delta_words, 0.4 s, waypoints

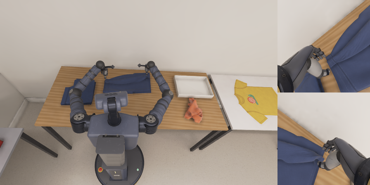R 150 1052 1049, 0 100 0, -2 0 100, 46, tips 15 16 125, 21 77 125, 4 77 125, -13 77 121, -28 79 109. L -253 1052 964, 0 98 -19, 2 -19 -98, 46, tips 15 -16 124, 21 -77 126, 4 -77 125, -13 -77 122, -27 -80 109. Base. Camera 1152, 5 80 60, 100 -7 0

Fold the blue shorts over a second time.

R up 3 near 1 tipaway 0 close 1t500500500i500500500m500500500r500500500l500499500 L up 3 near 1 tipaway 1 close 1t500500500i500500499m500500500r500500500l500500500 B500500500
